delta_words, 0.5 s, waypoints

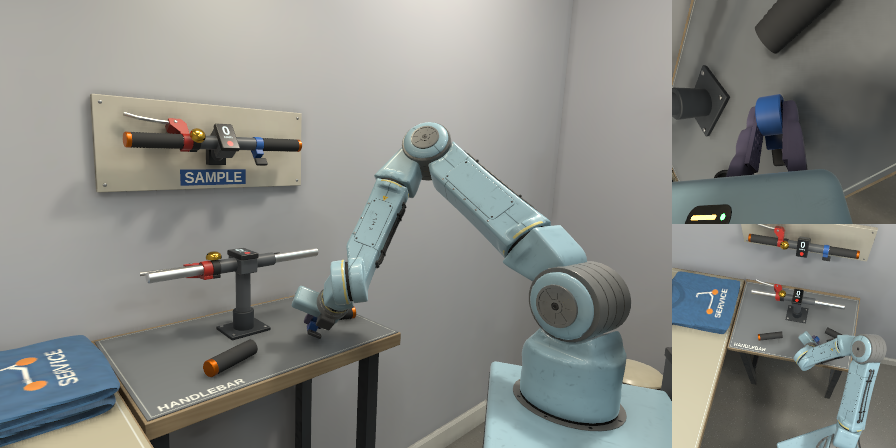R -32 376 946, -33 69 64, 92 38 6, 19. Base. Camera 410, 0 16 99, 100 -2 0

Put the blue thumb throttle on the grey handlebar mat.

R right 1 down 2 away 3 tipaway 6 ccw 14 tipright 8 close 19 B500500500
